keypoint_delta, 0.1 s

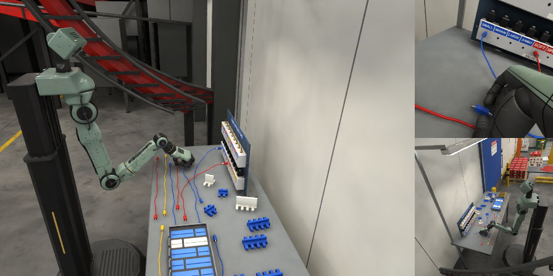R -135 887 1483, -1 96 29, 100 0 6, 11, tips 22 35 128, 23 78 131, 8 53 90, -13 48 80. Base. Camera 885, 0 43 90, 100 -1 0

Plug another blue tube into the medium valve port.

R500501500506501500493501499t500505500i501495500m500500500r500500500 B500500500
